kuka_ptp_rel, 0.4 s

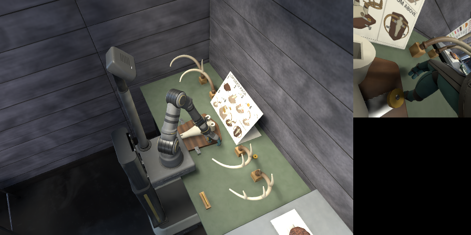R joints -49 32 -22 134 -65 28 148, 377 45 41, -1 0 -100, 57 -82 0, 39, tips 7 15 104, 20 66 105, 6 67 106. Torso joints 590. Base. Camera -72 -711 1460, 17 59 -79, 92 -39 -9

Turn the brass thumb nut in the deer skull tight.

PTP_REL {A1 -1.09, A2 -0.42, A3 0.85, A4 0.50, A5 0.93, A6 0.92, A7 0.69}
GRIP(50.9)
SET_thumb({thumb_x 4.6, thumb_y -2.0, thumb_z -0.5})
